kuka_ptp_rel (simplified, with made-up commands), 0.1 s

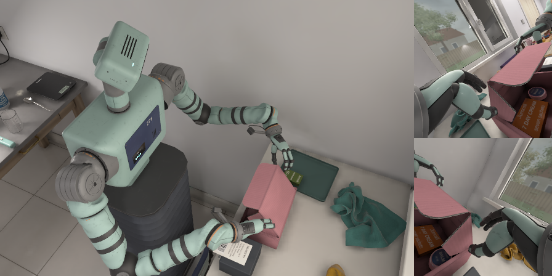R joints 25 19 -29 104 47 -53 33, 495 -1 159, 18 52 -83, 82 38 42, 45, tips 13 11 104, 18 69 105, 3 68 105. L joints 9 26 11 106 92 -74 -6, 475 256 169, 25 -49 -83, -79 39 -47, 45, tips 12 -10 104, 18 -68 105, 3 -68 105. Torso joints 303. Base. Camera 614 -583 1251, -31 59 -75, 90 44 -3

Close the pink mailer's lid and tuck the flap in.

R: PTP_REL {A1 0.15, A2 -0.29, A3 0.15, A4 -0.53, A5 -0.30, A6 -0.24, A7 0.46}
R: GRIP(44.8)
L: PTP_REL {A1 -0.02, A2 0.39, A3 -0.20, A4 0.85, A5 -0.98, A6 -0.18, A7 1.72}
L: GRIP(45.5)
